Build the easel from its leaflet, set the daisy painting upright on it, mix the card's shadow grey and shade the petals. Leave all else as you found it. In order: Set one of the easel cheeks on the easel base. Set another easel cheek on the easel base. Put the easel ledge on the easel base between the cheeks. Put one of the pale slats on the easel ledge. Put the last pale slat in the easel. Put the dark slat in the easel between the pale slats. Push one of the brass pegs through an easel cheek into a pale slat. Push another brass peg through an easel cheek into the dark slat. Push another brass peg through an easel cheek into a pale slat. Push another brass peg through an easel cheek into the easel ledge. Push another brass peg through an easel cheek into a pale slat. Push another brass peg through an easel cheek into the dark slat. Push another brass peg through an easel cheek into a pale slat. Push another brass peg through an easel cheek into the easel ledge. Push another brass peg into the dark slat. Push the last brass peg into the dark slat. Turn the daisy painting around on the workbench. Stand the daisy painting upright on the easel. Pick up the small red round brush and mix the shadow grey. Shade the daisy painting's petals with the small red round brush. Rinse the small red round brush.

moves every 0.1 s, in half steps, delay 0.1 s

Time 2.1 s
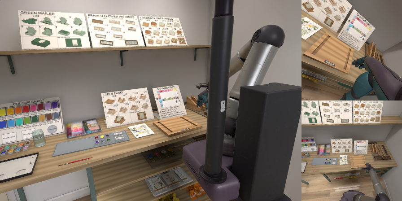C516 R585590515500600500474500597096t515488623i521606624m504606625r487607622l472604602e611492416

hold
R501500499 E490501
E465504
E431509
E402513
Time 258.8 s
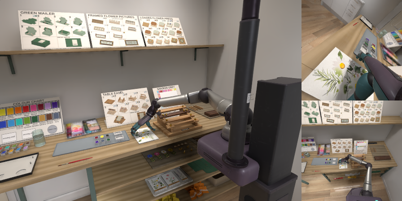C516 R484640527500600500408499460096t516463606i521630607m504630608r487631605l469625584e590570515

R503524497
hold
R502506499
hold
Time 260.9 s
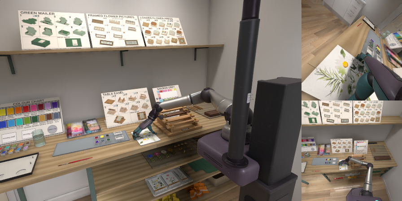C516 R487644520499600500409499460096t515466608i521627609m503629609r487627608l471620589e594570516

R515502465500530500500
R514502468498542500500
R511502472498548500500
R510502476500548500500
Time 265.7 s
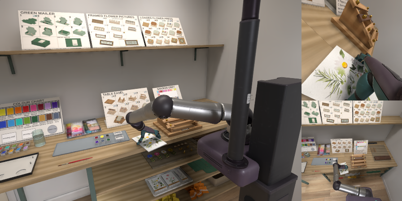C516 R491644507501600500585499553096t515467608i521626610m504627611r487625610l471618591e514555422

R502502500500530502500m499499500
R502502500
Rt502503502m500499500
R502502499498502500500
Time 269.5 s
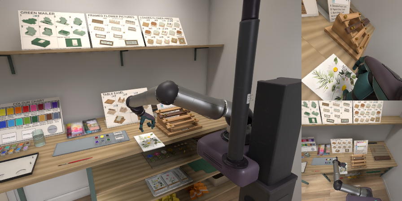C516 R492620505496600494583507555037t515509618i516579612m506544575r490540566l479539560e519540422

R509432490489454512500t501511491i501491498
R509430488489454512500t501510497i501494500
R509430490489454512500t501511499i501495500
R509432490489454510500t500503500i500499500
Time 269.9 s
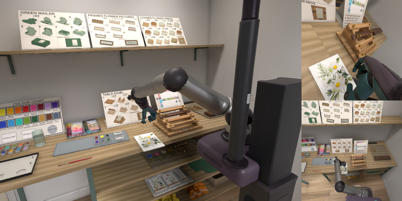C516 R493609503492599485564516575019t517522607i517570608m506544575r490540566l479539560e527525418

R509432490489456510500t499498499i500497498m500500498r500500498l500500498
R507432489487456509500t500499500i500497500m500500499r501500500l501500500
R508438485487456509500t500502500l500500501
R511446482487454509500t501504500m500500501r500500501l500500501
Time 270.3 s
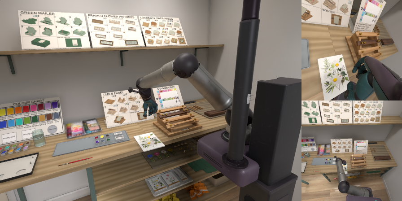C516 R493598501492597477544524587017t516523606i517567607m506544573r490540565l479539559e537513419

R508462483486454505500t500501500i500499500e546456513
R505476487485454501500t501502499i501496498m500500499r499500498l500500498
R502488490486456497500t500499500i500499500m500500501r499500500l501500500
R502494492485456494500t500501500i500501500r500500501
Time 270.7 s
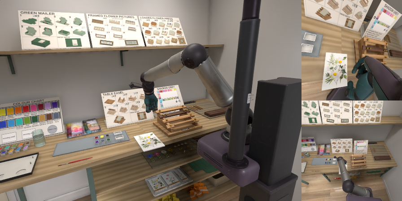C516 R495591498498594467515533593012t517527606i518564607m506543573r490540565l479539559e546504422

R504496493485456492500m500500501r500500501l500500501
R504496493485454492500t500502500i500501500
R502496490485454494500t500501500
R503496488485454494500
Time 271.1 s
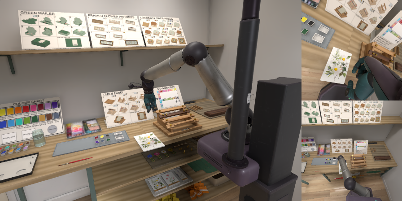C516 R495590497512591460492541591012t517528606i518566608m506543574r490540566l478539560e548502427

R503498488485456494500
R503498488485456492500
R503498488485456492500
R503500486485454492500
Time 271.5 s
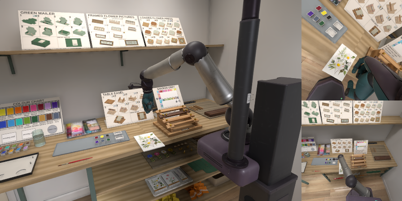C516 R496590495527586457470550581011t517528606i518566608m506543574r490540566l478539560e549502432

R503500486485454494500
R503500486485454494500e491508518
R503500486483456494500
R504500484485456492500
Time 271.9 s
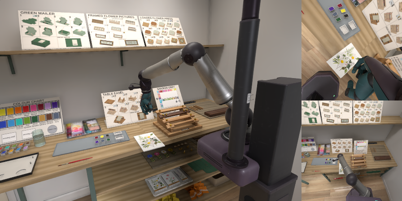C516 R496590493542581459452558566011t517528606i518566608m506543574r490540566l478539560e548502436

R504500484485456492500
R504500484485454492500
R504500484485454492500
R504500484485456492500
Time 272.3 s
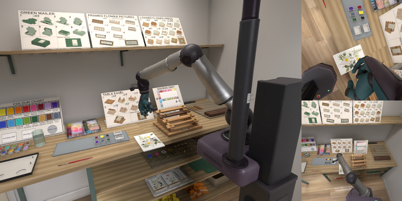C516 R497590490556575465440566545011t517528606i518566608m506543574r490540566l478539560e547504439

R504500483490456491500
R504500483499456489500
R505500481507456487500
R505498479512456486500
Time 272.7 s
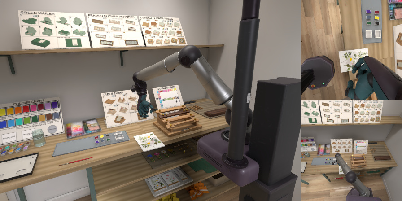C516 R498590488568570479435571525011t517528606i518566608m506543574r490540566l478539560e546505441

R505498479514456487500
R507500481514456487500
R506500485511466488500
hold
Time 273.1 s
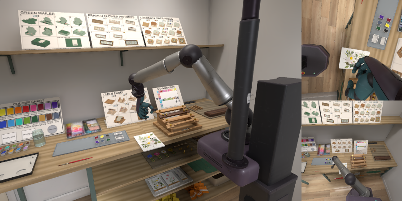C516 R499590486576565503436575514011t517528606i518566608m506543574r490540566l478539560e545504437

hold
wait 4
R503500497
hold
hold
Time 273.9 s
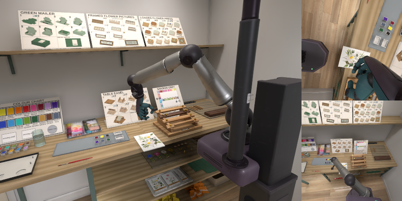C516 R499590486577563508437576512011t517528606i518566608m506543574r490540566l478539560e545504435

hold
R506498493505484497500
R507500487510470492500e501498471
R507500479514458487500
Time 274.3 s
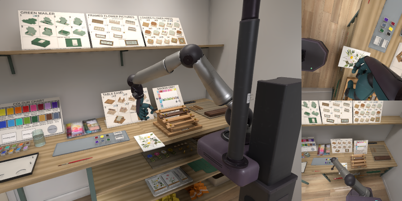C516 R499590485577563510437577511011t517528606i518566608m506543574r490540566l478539560e545504434

R507500479514456485500
R507500479514456485500
R509500482514456487500
R509500480514456487500
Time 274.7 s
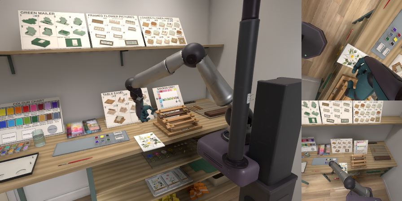C516 R500590483576553537442582501011t517528606i518566608m506543574r490540566l478539560e546503428

R509502480514456487500
R509502480514456487500
R511502480514456485500
R511502480514456485500
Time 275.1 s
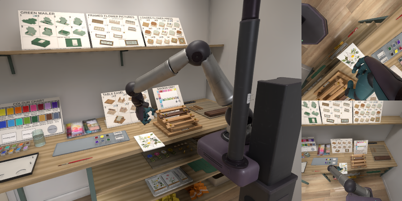C516 R501590481567544560450586493011t517528606i518566608m506543574r490540566l478539560e549501423

R513502481514456485500
R513502482514456487500
R513502482514456487500
R512502484514456487500
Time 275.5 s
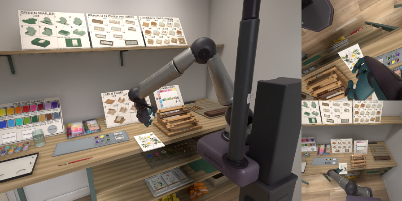C516 R502590478552533579460591489011t517528606i518566608m506543574r490540566l478539560e553499419

R512502484514456487500
R512504484514456487500
R512504486514456487500e525492475
R512504486514456485500
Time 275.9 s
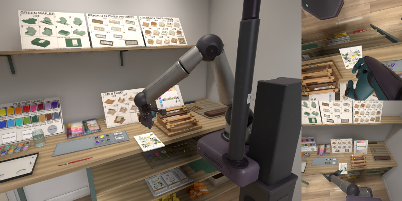C516 R503590476534523591469594487011t517528606i518566608m506543574r490540566l478539560e558497416

R513504489514456485500
R513504489514456485500
R515506491514456487500
R513506491514456487500
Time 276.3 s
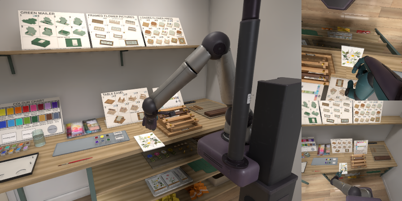C516 R503591474507512599483598489011t517528606i518566608m506543574r490540566l478539560e562495412

R513506491514456487500
R513506491514456487500
R514508493514456487500
R515514491514458487500
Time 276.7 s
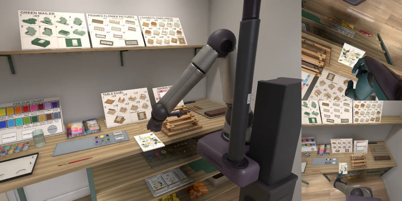C516 R504592473482505598493600494011t517528606i518566608m506543574r490540566l478539560e567494411

R514526487511462488500e500500498
R512560486508474492500e459522482
R507596487
R506624491
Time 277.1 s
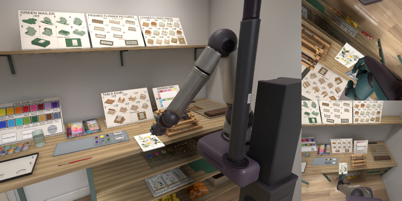C516 R505598471462500593500600500011t517528606i518566608m506543574r490540566l478539560e567494410

R503634495
R504636499
R503636503
R500630510
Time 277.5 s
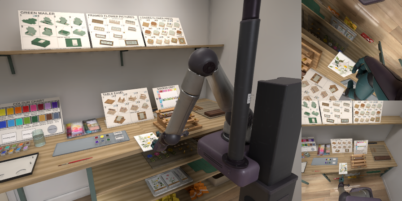C516 R505621470462500592500600501011t517528606i518566608m506543574r490540566l478539560e547509399

R495618519
R487594536e431600495
R484568548
R486536540
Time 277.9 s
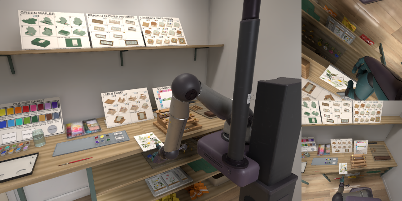C516 R504641474462500593500600500011t517528606i518566608m506543574r490540566l478539560e532529394

hold
R499502506
hold
hold
hold
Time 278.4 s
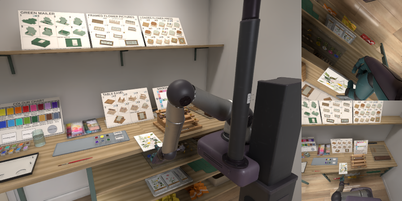C516 R502644477462500592500600500011t517528606i518566608m506543574r490540566l478539560e528534396

hold
R501498502
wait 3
R495500513
R489500526502500500500
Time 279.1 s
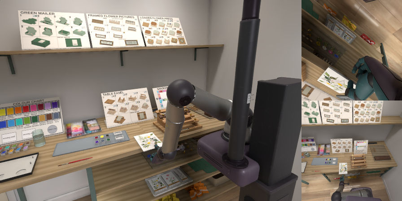C516 R502644478462500592500600500011t517528606i518566608m506543574r490540566l478539560e528534396

R488500534
R488500532
R490498531
R491498527
